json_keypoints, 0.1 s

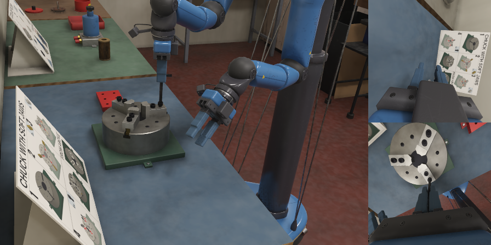R 510 183 226, 0 0 -100, -29 -96 0, 7. L 480 449 165, 66 39 -64, 70 -1 72, 30. Base. Camera 791 1251 685, -28 -83 -49, -96 29 6
{"right": {"points": [510.2, 182.6, 345.7, 514.0, 196.3, 225.7, 506.2, 170.0, 225.6]}, "left": {"points": [400.8, 402.9, 242.3, 497.8, 449.1, 183.2, 463.1, 449.5, 147.6]}, "base": [0.0, 0.0, 0.000]}

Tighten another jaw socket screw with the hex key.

{"right": {"points": [510.0, 182.2, 344.3, 512.8, 192.0, 224.4, 507.0, 172.8, 224.3]}, "left": {"points": [400.5, 403.0, 242.4, 497.5, 449.2, 183.4, 462.8, 449.6, 147.7]}, "base": [0.0, 0.2, 0.000]}
